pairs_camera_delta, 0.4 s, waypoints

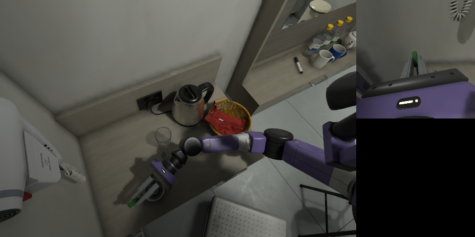R -140 277 608, -71 67 -21, -70 -63 33, 15. Camera 806, 2 -47 -88

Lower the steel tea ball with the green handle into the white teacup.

position x=-1 y=+10 z=+17 rotation rx=+0.0 ry=+0.1 rz=+0.0 grip=+25
